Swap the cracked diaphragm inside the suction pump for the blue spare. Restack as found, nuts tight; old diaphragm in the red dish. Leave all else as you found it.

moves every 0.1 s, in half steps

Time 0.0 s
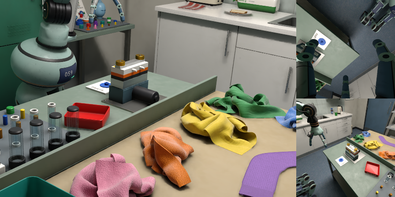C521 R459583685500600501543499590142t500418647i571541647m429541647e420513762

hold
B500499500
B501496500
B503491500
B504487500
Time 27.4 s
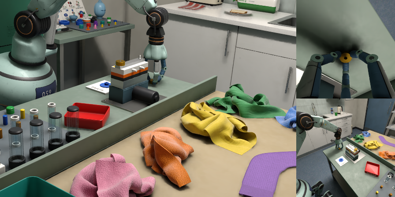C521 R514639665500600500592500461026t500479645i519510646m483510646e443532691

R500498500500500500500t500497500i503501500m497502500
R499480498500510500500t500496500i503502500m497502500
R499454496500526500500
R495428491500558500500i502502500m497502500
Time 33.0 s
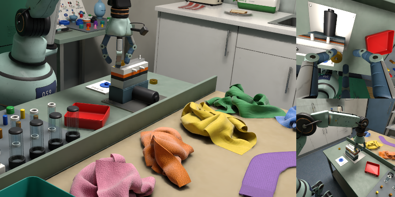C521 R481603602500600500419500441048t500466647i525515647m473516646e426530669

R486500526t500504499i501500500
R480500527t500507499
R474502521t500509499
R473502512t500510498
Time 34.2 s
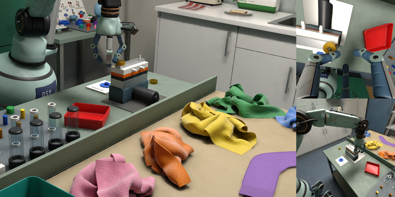C521 R473603601500600500420500440040t500476645i526515646m474515646e422526671

R521500481t500496501
R524500489t500494501
R523500498t500493501
R523500504t500492502
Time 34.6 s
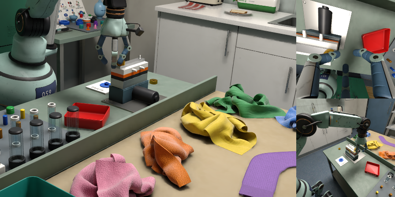C521 R478603599500600500419500441041t500475645i526515646m474515646e425530668

R519500512t500491503
R514500520t500491503
R506500528
R497502531t500491502
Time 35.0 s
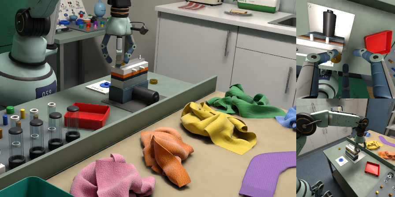C521 R481603602501600499419500441047t500467647i526515646m474515646e426529669

R486504531
R480502527t500500501
R475500520t500504500
R475500514t500507499
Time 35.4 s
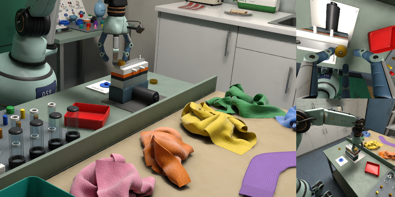C521 R477603607500600499419500441051t500461649i526515646m474515646e424525674

R474500505t500508498
R475500497t500510498
R480500486t500510497
R486500480t500511497
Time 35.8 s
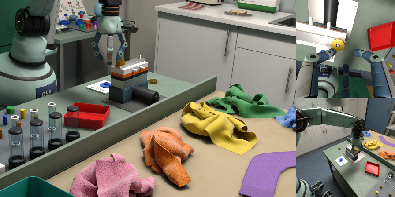C521 R472603607500600500420500440048t500466647i526515646m474515646e421523675

R494500472t500510497
R503500469t500508498
R513500467
R518498474
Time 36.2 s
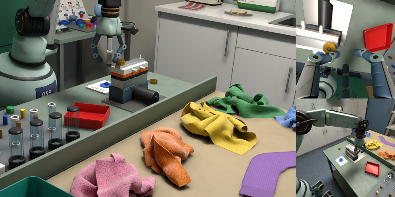C521 R473603601500600500420500440041t500476645i526515646m474515646e422526671

R519500482t500498501
R522500490t500496501
R523500498t500494502
R522502502t500493502
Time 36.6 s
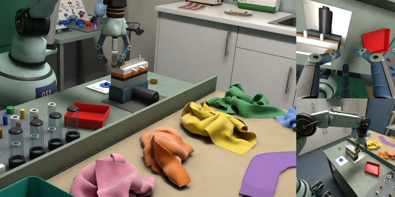C521 R478603599500600500420500441040t500476645i526515646m474515646e425530668

R519502510t500491503
R513502518t500491503
R505500526t500491502
R497502531t500491502
